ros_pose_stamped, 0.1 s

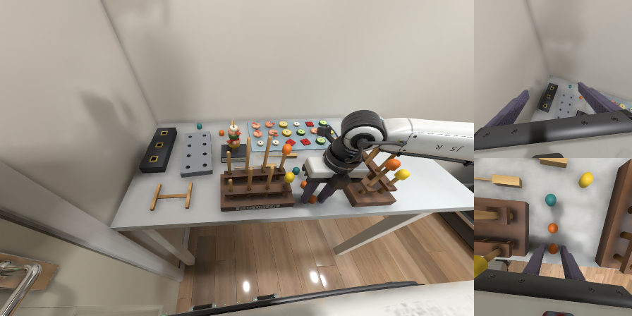R 359 -269 15, -1 0 -100, -11 -99 0, 40. L 611 155 483, 52 24 -82, 42 -91 0, 128. Camera 149 -9 459, 67 -8 -74, -11 -99 0
right_pose: {position: {x: 0.3589, y: -0.2691, z: 0.0153}, orientation: {x: 0.999, y: -0.053, z: -0.003, w: 0.001}}
right_gripper: {position: 0.0400}
left_pose: {position: {x: 0.6113, y: 0.1553, z: 0.4830}, orientation: {x: -0.931, y: -0.207, z: -0.293, w: 0.066}}
left_gripper: {position: 0.1280}

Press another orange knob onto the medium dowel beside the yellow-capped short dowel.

right_pose: {position: {x: 0.3598, y: -0.2691, z: 0.0152}, orientation: {x: 0.999, y: -0.053, z: -0.002, w: 0.001}}
right_gripper: {position: 0.0000}
